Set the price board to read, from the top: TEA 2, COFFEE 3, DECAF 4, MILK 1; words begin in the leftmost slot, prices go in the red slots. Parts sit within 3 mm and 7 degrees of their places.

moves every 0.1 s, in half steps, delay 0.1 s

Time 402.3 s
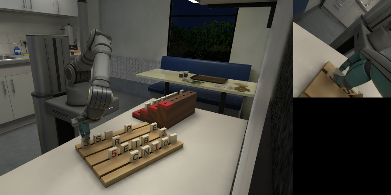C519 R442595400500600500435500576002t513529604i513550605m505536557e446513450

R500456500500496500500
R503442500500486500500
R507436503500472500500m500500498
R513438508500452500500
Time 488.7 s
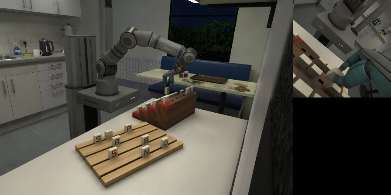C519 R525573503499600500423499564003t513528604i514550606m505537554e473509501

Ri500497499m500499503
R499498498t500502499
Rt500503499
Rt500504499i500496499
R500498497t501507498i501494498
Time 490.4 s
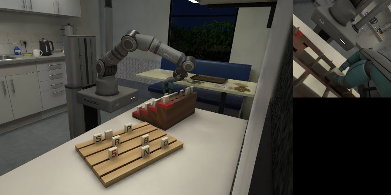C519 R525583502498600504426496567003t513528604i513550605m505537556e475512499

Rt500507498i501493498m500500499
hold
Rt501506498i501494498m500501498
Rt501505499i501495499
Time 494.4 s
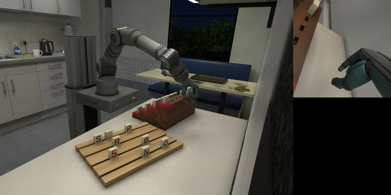C519 R543574441503599487598499517011t512523605i513556606m506537562e462508492

R433536356491602501500
R420538366492602503500
R407540379492598503500
R406540398493590505500
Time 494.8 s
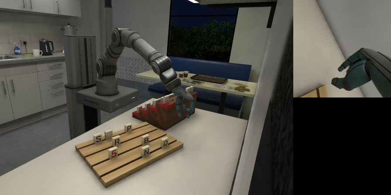C519 R530580418493599485591500459011t512523605i513556606m506537562e464509493

R411540419493576505500
R427542441496560505500
R446544462496542505500
R468538479498526504500
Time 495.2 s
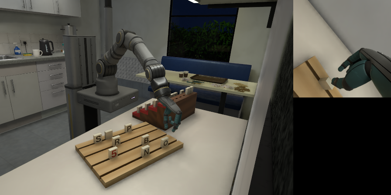C519 R517587406486598487569500427011t512523605i513556606m506537562e470512494

hold
hold
R498502501
hold
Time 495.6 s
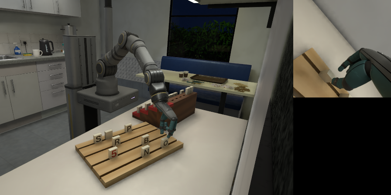C519 R515590405484598487564500424011t512523605i513556606m506537562e471513494

hold
R500514500
R500528500
R500536500
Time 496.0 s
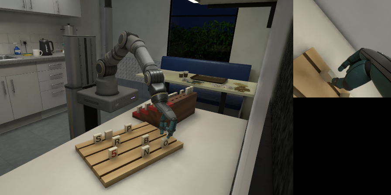C519 R515592405484598487565500424011t512523605i513556606m506537562e472514494

R500530500t500503500i500496500
R500518500t500505500i500494500
Rt500505500
Rt501504499i501494498
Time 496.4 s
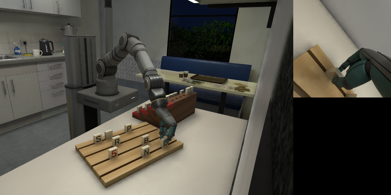C519 R515596405484598487565500424005t513527605i513551606m506537562e472515493

Rt500502500i500499500
Rt500502500
Rt500501500i500499500
R500494500t500504499i501493498m500500499
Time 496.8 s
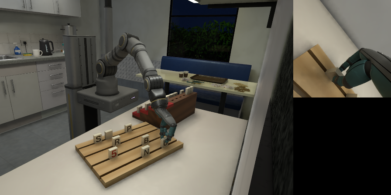C519 R515596405484598487565500424004t513527605i513551606m506537562e472515493

R500488500m500500497
R500468500t500505499
R503448500500498500500t500504499i500496499m500500497
R517434507500492500500t500503499i500497499
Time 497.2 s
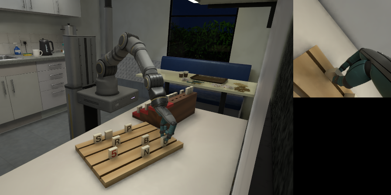C519 R515592405484598487565500424003t513527605i513549606m506537559e471514494

R535432519500482500500
R564434535500468500500i500498499m500500501
R586438552500454500500t500502500e495486513
R606440570500440500500m500500502
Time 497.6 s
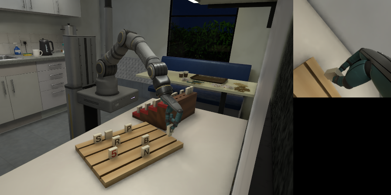C519 R524580410486598484576500435004t512527605i513549605m506537559e470510496

R617444586500430500500
R616444599502422499500i500498500
R612444610500418497500
R601446619500414497500
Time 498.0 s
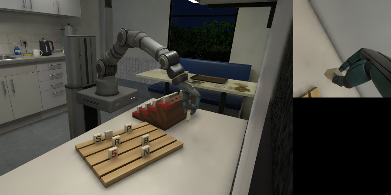C519 R543571426494598480596500472004t512527605i513550606m506537560e469509497

R591446629500410497500m500500501
R577450637502406499500
R566452642502402499500
R548454645502398499500
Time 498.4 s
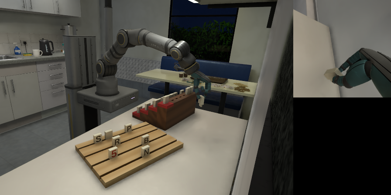C519 R558562448506598480597500526004t512527605i513550606m506537561e470510497

R534456645502396499500t501502499
R513460640500396500500
R499464633501396502500
R484468624501396502500
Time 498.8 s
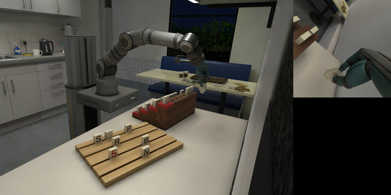C519 R563555472517598486565500576004t513527605i513550606m506537561e473512497

R472472613503396500500
R458480600503396500500t500502500
R449488587503396500500
R441500573501396502500
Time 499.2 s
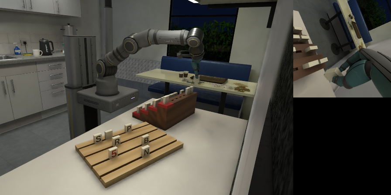C519 R557551491522598499510499600004t513527605i513550606m506537561e478516499

R439510560501398502500
R440526543500400503500
R440542530501404504500
R449556514500414503500
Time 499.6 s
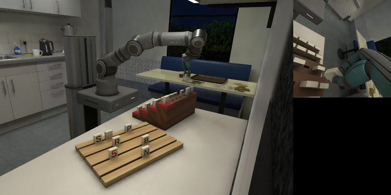C519 R547554500519598511453500588004t513527605i513550606m506537561e482519501

R457562506500430503500
R470554499501450502500
R479544498501466502500
R489526498
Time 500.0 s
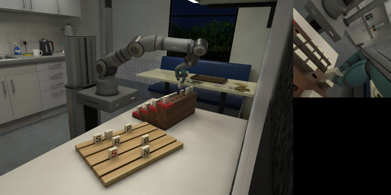C519 R541564501513598517426499567004t513527605i513550606m506537561e482520501

hold
R499502498498498501500
hold
hold
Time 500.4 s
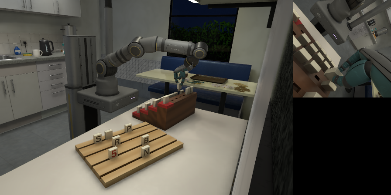C519 R541565501512598517423498564004t513527605i513550606m506537561e483520502

hold
R497522500500500497500
R498542501499500496500
R498550501
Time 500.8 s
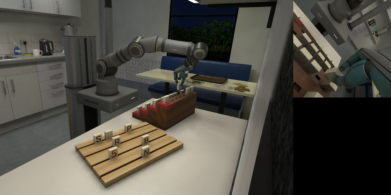C519 R541568501513598517423499564004t513527605i513550606m506537561e482520501

R500540500
R499526498
R499518498
R499514498
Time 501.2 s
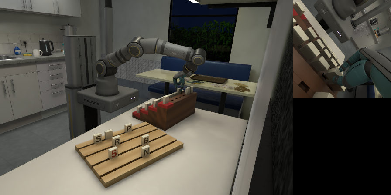C519 R541574501514598516423500564004t513527605i513550606m506537561e482520500

R499512498
R499508498
hold
hold
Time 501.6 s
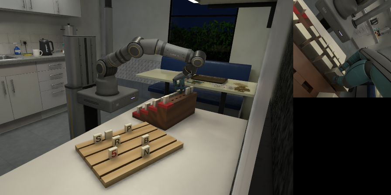C519 R541576501514598516423500564004t513527605i513550606m506537561e482520500

hold
R500504500
R500510500
R498510501
R497508500i500499500
R497502500t500501500e499494506
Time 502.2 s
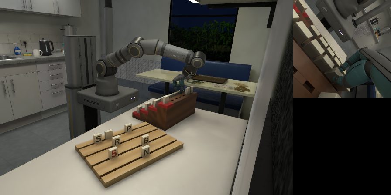C519 R541577501514598516423500564004t513527605i513550606m506537561e482520500

Rt500499500i500501500
Rt500498500
Rt500497500i500502500
Rt500497500i500503500
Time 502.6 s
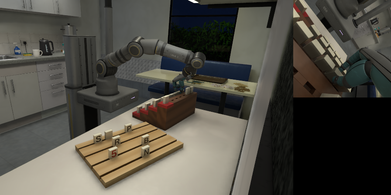C519 R541578501514598516423500564006t513525605i513551606m506537561e482520501

Rt500496500i499506500
Rt500498499m500500501
Ri500503499
hold
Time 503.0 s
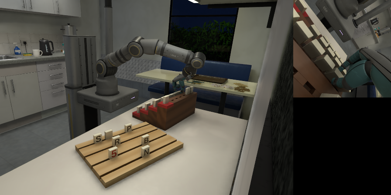C519 R541578501514598516423500564012t513522605i512556606m506537562e482520501

R499496498t500501500
R499480498
R498462497500502500500
R493450490500512500500
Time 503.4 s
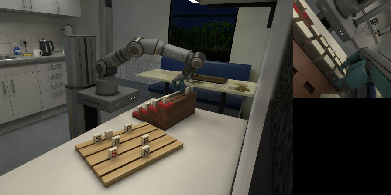C519 R540576501514598516423500564011t513523604i513556605m506537562e482519501

R485450479498526501500
R471456459498548501500
R461458442497566502500
R453464426498584504500
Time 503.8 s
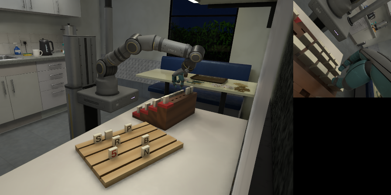C519 R538568497516598513436500577011t513523604i513556605m506537562e475513499

R446466416497594507500
R440472408500602507500
R438474405500604507500
R435480401502604506500
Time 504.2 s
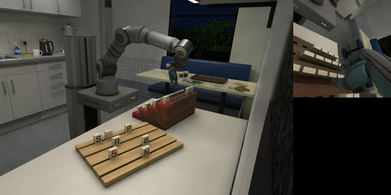C519 R529563482517599502485500599011t513523604i513556605m506537562e462503498

R434484400500604507500
R430492398502604506500
R426498398502604506500
R422506396503602505500
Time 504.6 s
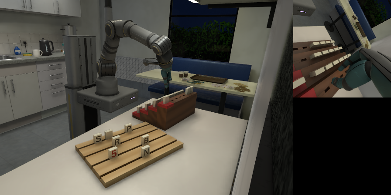C519 R517560465512599494545500589011t513523604i513556605m506537562e451497501

R417514397505602504500
R413528397505604504500
R409542398507604503500
R402554400507604503500
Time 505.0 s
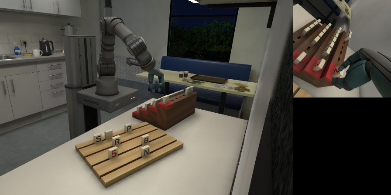C519 R503563448505600492588500547011t513523604i513556605m506537562e445495503

R398562401507604503500
R392568405506604501500
R388570410506602501500
R385570417506600498500
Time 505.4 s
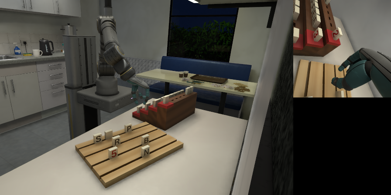C519 R486574431500600496599500488011t513523604i513556605m506537562e441495502

R387568423506596498500
R399562437503584498500
R417554451502570499500
R440540467502550499500
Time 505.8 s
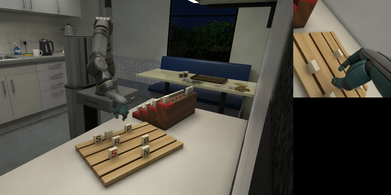C519 R467585419500600499579500438011t513523604i513556605m506537562e439496499

R459528477502534499500
R479514488
hold
hold
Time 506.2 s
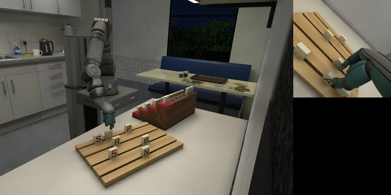C519 R460590415501600500565500424011t513523604i513556605m506537562e438497497

hold
R502500499
hold
R502508499
R503522500500502500500
R503532500
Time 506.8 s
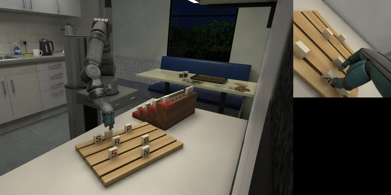C519 R460591415501600500565500424011t513523604i513556605m506537562e438498496

R502532499
R502524499t500504500i500496500
hold
Rt500504500
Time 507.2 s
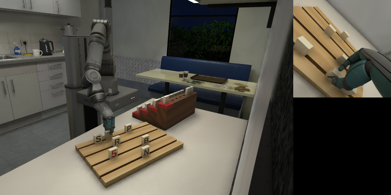C519 R460596415501600500564500423008t513525604i513554605m506537562e438499494

Rt499500500i500499500
R500500500t500504499i500496499m500500499
Rt500501500i500499500m499500500
Rt500502500i500499500
Rt501505499i501495499m500500499
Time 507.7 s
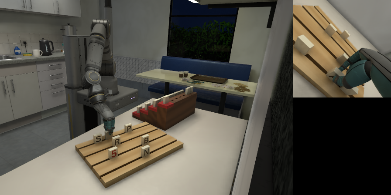C519 R460596415501600500564500423004t513528604i513552605m505537562e438499494

Rt501507498i501493498m500500497
Rt501508498i501492498
Ri501493498m500500497
Rm500500497
R500496500
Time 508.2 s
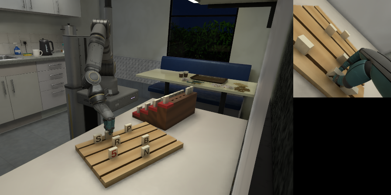C519 R460596415501600500564500423002t513529604i513550605m505537559e438499494

R500492500m500500497
R500478500
R502460499
R510440503m500500498
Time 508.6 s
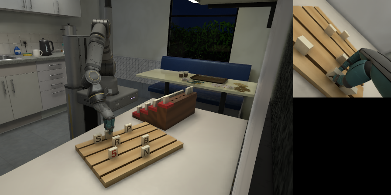C519 R460594415501600500564500423002t513529604i513550605m505537555e438498495

R527424510
R549412521500498500500
R575406533500496500500
R597402547500494500500
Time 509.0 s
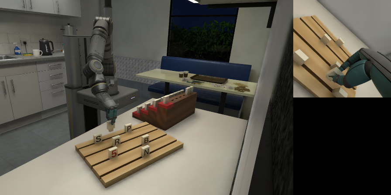C519 R465581417501600500565499424002t513529604i513550605m505537554e440494504

R616402560500494500500
R626404570500494500500
R627408577500494500500
R625416580500494500500
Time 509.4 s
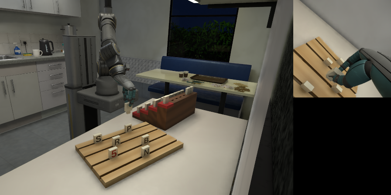C519 R484565427500600500567499426002t513529604i513550605m505537554e442490516

R623426584502492499500
R621442588502492499500
R619460592
R617480596500494500500
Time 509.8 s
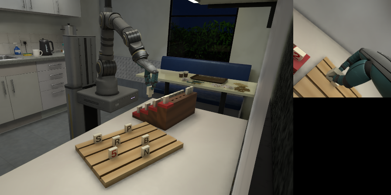C519 R505553442500600500571500429002t513529604i513550605m505537554e441488522

R614498599500494500500
R609510602500492497500t500506498i501494498m500501500
R604522605500492497500
R599528609500492497500
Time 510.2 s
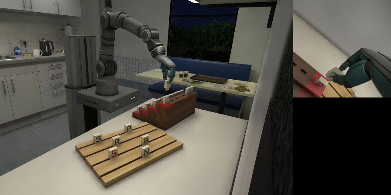C519 R524552459501600499573499432002t513529604i513550605m505537554e444489524

R594532610
R583532600502494499500t501507498m500500499
R569532588
R550526567502496499500
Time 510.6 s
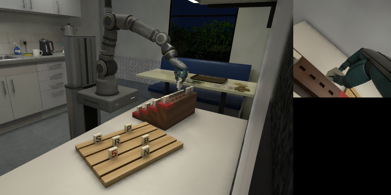C519 R539557477501600499576499435003t513529604i513550605m505538553e449490524

R535520549500496500500
R520512528
hold
hold
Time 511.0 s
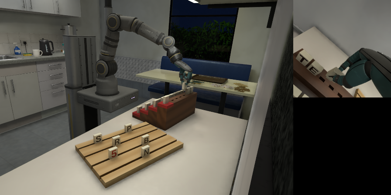C519 R545561485501600500577499436002t513529604i513550605m505538553e452490524

hold
hold
R502518499500504500500
R502536499501508502500
R502540499501508502500
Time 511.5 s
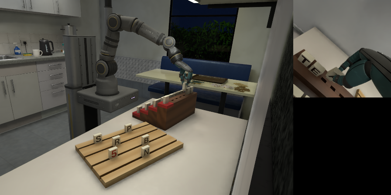C519 R545562485501600500576499435002t513529604i513550605m505538553e453491524

R500530497
R499518498
R499514498
hold
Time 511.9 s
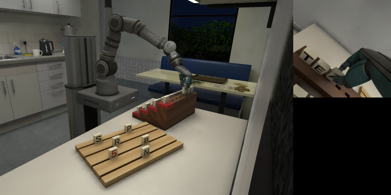C519 R545567485500600500574500433002t513529604i513550605m505538553e455491523

R500504500
hold
hold
hold
